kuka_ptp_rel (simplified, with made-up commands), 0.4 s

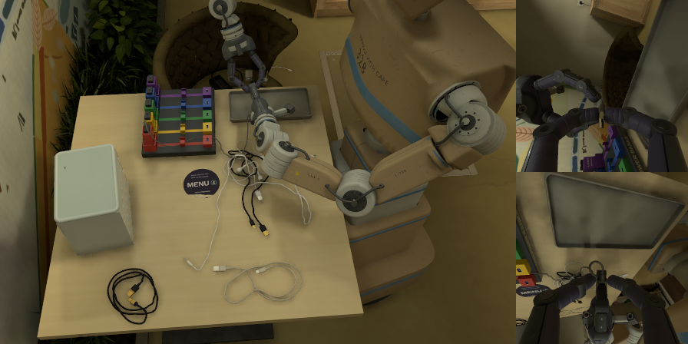R joints 118 51 -122 110 -48 35 -15, 352 -213 122, -16 53 -83, -97 8 24, 15, tips 0 -17 145, 0 15 145. L joints 47 -4 -48 70 -56 3 41, 351 -197 111, -14 -96 -22, -19 25 -95, 2, tips 0 10 129, 0 -9 131. Torso joints 398. Base. Camera 685 730 1124, -20 -53 -82, -94 34 1

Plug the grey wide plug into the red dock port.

R: PTP_REL {A1 -4.10, A2 4.19, A3 1.23, A4 1.95, A5 5.73, A6 -2.28, A7 -0.23}
R: GRIP(23.5)
R: SET_thumb({thumb_x 0.0, thumb_y -5.3, thumb_z 1.1})
R: SET_index({index_x 0.0, index_y 6.0, index_z 2.4})
L: PTP_REL {A1 -0.01, A2 0.06, A3 0.03, A4 0.01, A5 -0.03, A6 0.07, A7 -0.01}
L: GRIP(0.0)
